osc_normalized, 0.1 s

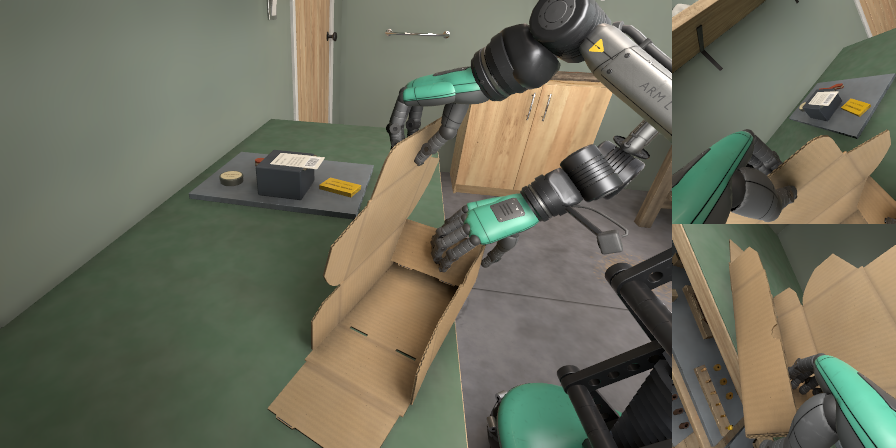R 453 -5 48, 22 -29 -93, 93 34 12, 71, tips 15 4 124, 21 89 125, 5 91 125, -13 91 122, -28 92 108. L 564 20 244, 21 -12 -97, -82 52 -24, 0, tips 15 -38 124, 19 -50 125, 3 -49 124, -12 -48 121, -27 -50 109. Base. Camera 620 532 425, 9 -85 -51, -99 -11 2

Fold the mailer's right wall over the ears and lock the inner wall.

[0.017, -0.026, -0.003, -0.001, -0.025, 0.132, -0.44, 0.000, 0.000, 0.000, 0.000, 0.000, 0.000, 0.000, 0.000, 0.000, 0.000, 0.000, 0.000, 0.000, 0.000, 0.000, 0.000, 0.000, 0.000, 0.000, 0.000, 0.000, 1.00, 0.000, 0.000, 0.000, 0.000, 0.000, 0.000, 0.000, 0.000, 0.000, 0.000, 0.000, 0.000, 0.000, 0.000, 0.000, 0.000, 0.000, 0.000]
